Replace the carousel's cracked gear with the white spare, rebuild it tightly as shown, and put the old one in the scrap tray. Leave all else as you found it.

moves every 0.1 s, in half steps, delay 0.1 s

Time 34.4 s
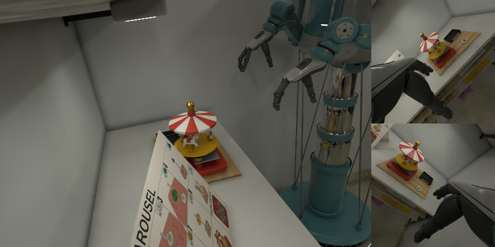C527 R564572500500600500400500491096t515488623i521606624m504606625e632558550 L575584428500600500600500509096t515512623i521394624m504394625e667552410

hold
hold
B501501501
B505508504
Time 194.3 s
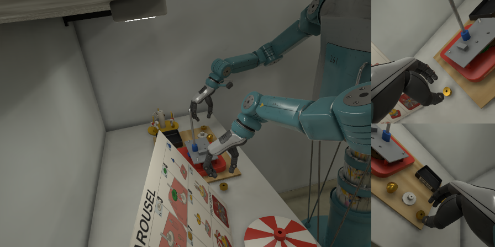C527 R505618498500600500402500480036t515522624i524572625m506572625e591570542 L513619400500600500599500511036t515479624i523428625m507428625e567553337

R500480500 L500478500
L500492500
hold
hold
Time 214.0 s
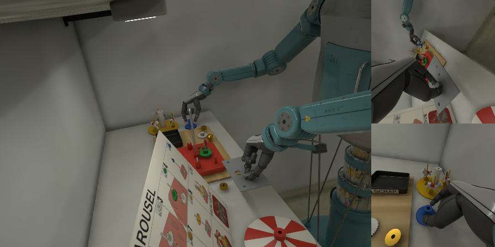C527 R491627516485588455405500531018t515524624i516570626m506543573e593579535 L529613384463593492520500402003t515466624i516442625m506455563e582532310

R512454467500498500500m500500501
R515462428
R517472399500496500500
R517474391500496500500
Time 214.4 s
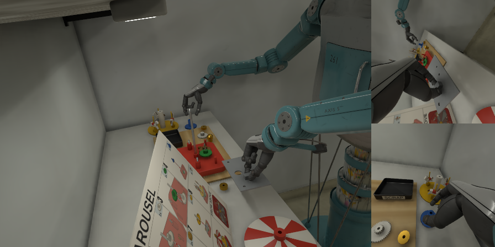C527 R493618509485588455405500531018t515524624i516570626m506543575e596578536 L529612384463593492520500402003t515466624i516442625m506455563e582532310

R516474392500496500500
R517474391500496500500
R517478391500496500500
R516484389500496500500e477520452
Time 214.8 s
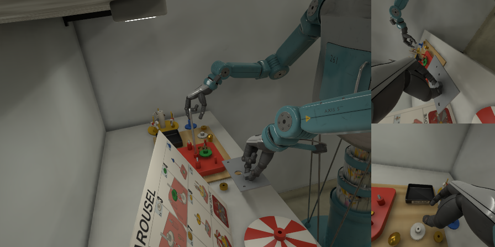C527 R496614489486588455404499529018t515524624i516570626m506543575e594584529 L529612384463593492520500402003t515466624i516442625m506455563e582532310

R516490389500496500500
R518496389499496499500
R517502391499496499500
R517510397500496500500
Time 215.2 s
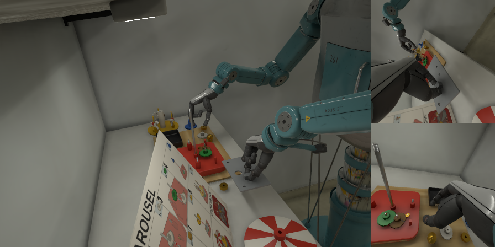C527 R500610462488588455403500526018t515524624i516570626m506543575e589589517 L529613384463593492520500402003t515466624i516442625m506455563e582532310

R513512415
R509512439500498500500
R507508465
R503504486
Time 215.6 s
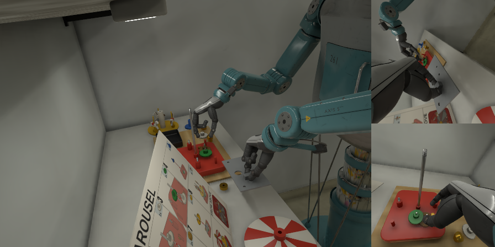C527 R503613444489588455403500524018t515524624i516570626m506543575e587592505 L529612384463593492520500402003t515466624i516442625m506455563e582532310

hold
hold
hold
R499512493t500504500i499496499
R497526486t500503500i500495499m500500499
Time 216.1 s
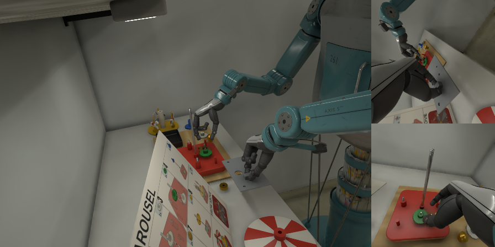C527 R504613442489588454403500523018t515524624i516570626m506543575e587592504 L529612384463593492520500402003t515466624i516442625m506455563e582532310

R497536483t500501500i500497500m499500500
R497538480t500501500i500499500
R497532483t500505499i500495499m500500499
R498524487t500499500i500499500m501500500
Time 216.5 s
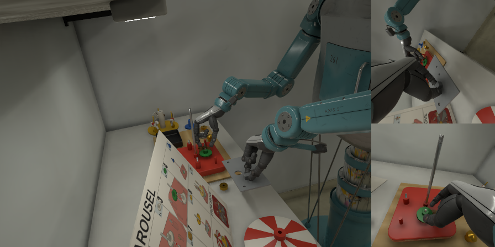C527 R503619439489588454403500523014t515526624i515566625m506543574e588593500 L529612384463593492520500402003t515466624i516442625m506455563e582532310

R499512493t500503499i500496499m500500499
Rt500499501i500502501m500500501
Rt500502500i500498500
Rt500504499i500497499m500500497
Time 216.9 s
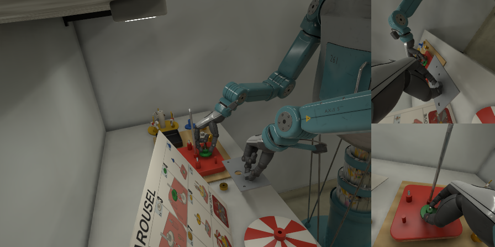C527 R502623437489588454403500523010t515529624i516564625m506543574e589594499 L529612384463593492520500402003t515466624i516442625m506455563e582532310

Rt500506499i500494499
Rt500504499i500496499
Rt500501500i500499500m500500497
Rm500500497
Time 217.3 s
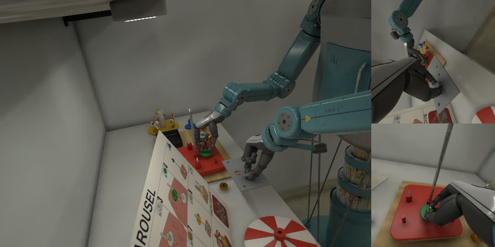C527 R502623437489588454403500523004t516533623i516560624m506543571e589594499 L529612384463593492520500402003t515466624i516442625m506455563e582532310

Rt500501500i500499500m500500497 Lt502493498
Rm500501498
R500496500i500498500
R500484500e490494507
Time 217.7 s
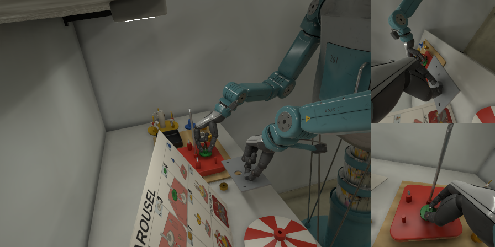C527 R502623437489588454403500523004t516533623i516560625m506544567e589594499 L529612384463593492520500402003t516466624i516442625m506455563e582532310

R500468500e486492509
R500458500t500502500i500497499e486492503
R499452504
R492454526
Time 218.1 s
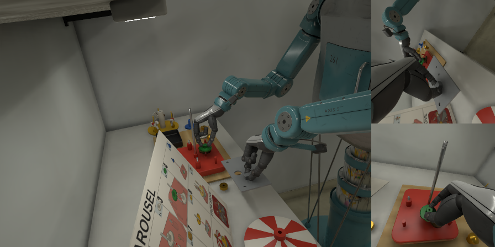C527 R502616437489588454403500523004t515533623i516560625m506544567e586593500 L529612384463593492520500402003t516466624i516442625m506455563e582532310

R484462554
R477474578500502500500t500503500
R471488595500504500500
R471506601500504500500t500503499
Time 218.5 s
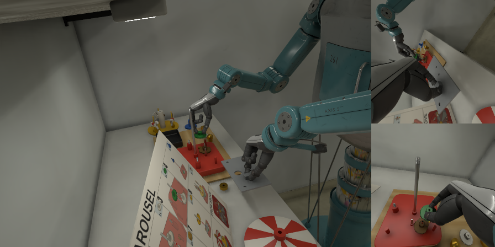C527 R499609450488588455403500525004t515533624i516559625m506544567e584590506 L529612384463593492520500402003t516466624i516442625m506455563e582532310

R471522601500504500500i500497500
R471534598500506500500t500503499
R471538598500506500500
R471540598t500504499i501495498
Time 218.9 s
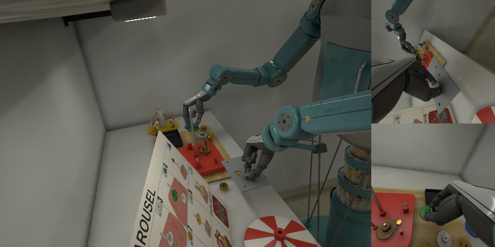C527 R493614471487588455404500528004t515533624i516560625m506544567e587587517 L529612384463593492520500402003t516466624i516442625m506455563e582532310

R473540596500504500500i501496498
R474542589500506500500i501495498m500500499
R480542575t501506499m500500498
R486542545t501507498i501494498m500500497
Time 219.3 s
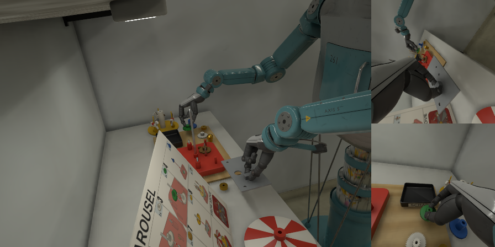C527 R487623491486588455405500531003t515533624i516559625m506544567e588584524 L529612384463593492520500402003t516466624i516442625m506455563e582532310

R493540518t501508498i501493498e497500500
R499532501t501509498i501492498m500501498e500502497
R500520500t501505499i501495499
R501510499t500502499i500497499
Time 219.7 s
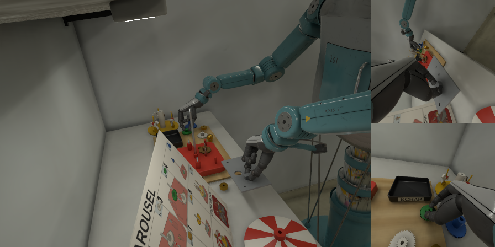C527 R486630495486588455405500531003t516534624i516559625m507545564e587583524 L529612384463593492520500402003t516466624i516442625m506455563e582533310

Rm500499502
hold
Rm500499503
Rt500502500i500498500m500500501
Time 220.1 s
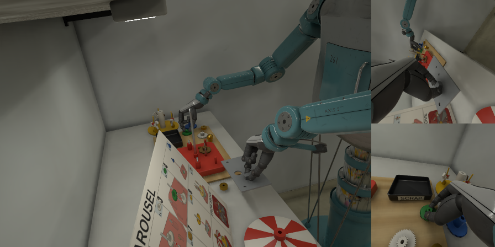C527 R486631495485588455405500531003t516533624i516559625m507544565e587584524 L529612384463593492520500402003t516466624i516442625m506455563e582532310

Rt500501500i500499500m500500499
Rt500499500i500501500
hold
Rt500498500i500502500
Rt500497500i500503500
Rt500496500
Rt500496500
hold
Rt500498500
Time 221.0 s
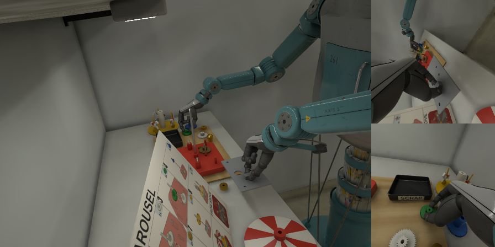C527 R486631495486588455405500531009t516529624i516563625m507544565e587584524 L529612384463593492520500402003t516466624i516442625m506455563e582532310

R501498501
R503484508
R504468516t500500501i500501500m500500502
R510454510i500502500m500500505
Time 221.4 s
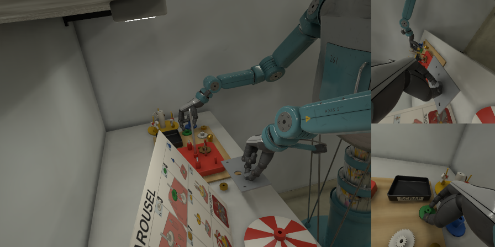C527 R486629496485588455405500531011t516528624i516563625m507544565e588583525 L529613384463593492520500402003t516466624i516442625m506455563e582532310

R515448493m500500504 Lt500493498
R522448457500498500500i499502500
R529454422500496500500m500500502
R534462402500494500500t500499500
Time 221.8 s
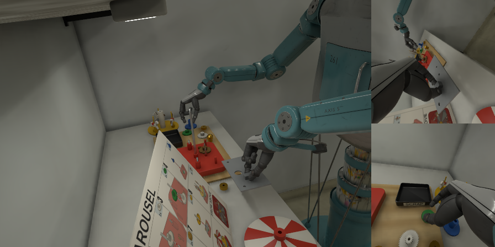C527 R490618491486588455405500530012t516528624i515566625m507544569e590582528 L529612384463593492520500402003t515466624i516441625m506455563e582532310

R533468398501494499500m500500502
R534482396501494499500m500500502
R533492395500494500500
R533504398m499500502
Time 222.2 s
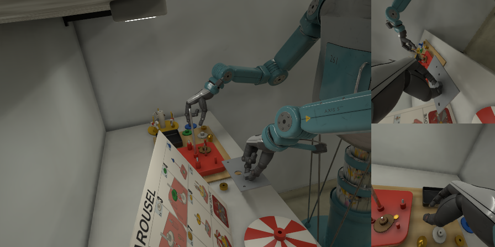C527 R496613472487589456404500527013t515527625i515567625m507544571e589587521 L529612384463593492520500402003t515466624i516441625m506455563e582532310

R531508408500496500500m499500502
R525510429500496500500m500500502e500512466
R515508453m500500502
R507504479499498499500
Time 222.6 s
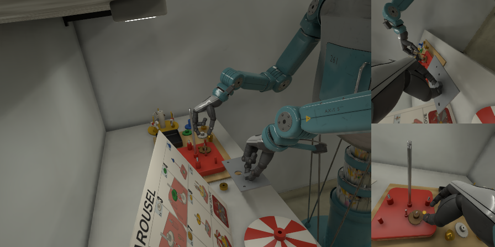C527 R503614452488589455403499524013t515527624i515567625m506543573e589591511 L529612384463593492520500402003t515466624i516441625m506455563e582532310

hold
R500500500
hold
R499502499
R499512493
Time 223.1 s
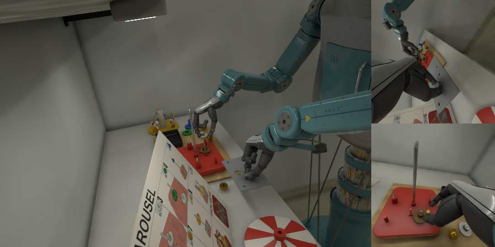C527 R504614450489589455403500523013t515527624i515567625m506543574e589591509 L529612384463593492520500402003t515466624i516441625m506455563e582532310

R497524486
R496534482
R494536480499500501500
R497532483
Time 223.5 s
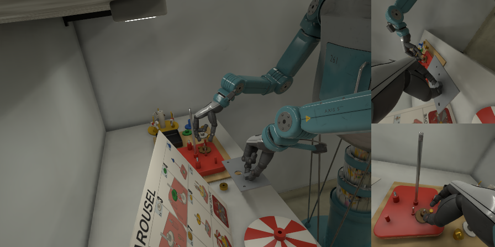C527 R503619447489588455403500523013t515527624i515567625m506543574e589592507 L529612384463593492520500402003t515466624i516441625m506455563e582532310

R498526487
hold
hold
hold
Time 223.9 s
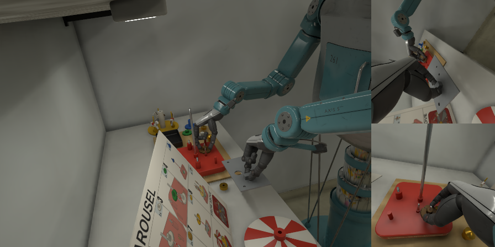C527 R502624444489588454403500523013t515527624i515567625m506543574e590593504 L529612384463593492520500402003t515466624i516441625m506455563e582532310

hold
Rt500505500i501495500
Ri501490500
Rt499505500i500495500
Rt499505500i500495500
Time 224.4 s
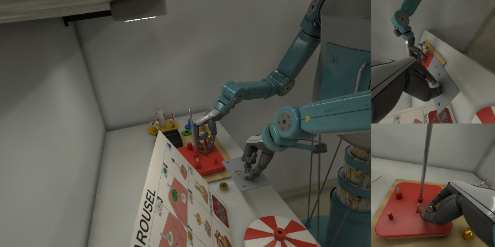C527 R502624444489588454403500523006t516531625i516561625m506543574e590593504 L529612384463593492520500402003t515466624i516441625m506455563e582532310

Rt500504500i499500500
Rt500501499i500498499
R500502500t501504498i501494498m500500499
Rt501508497i502490497m500500497
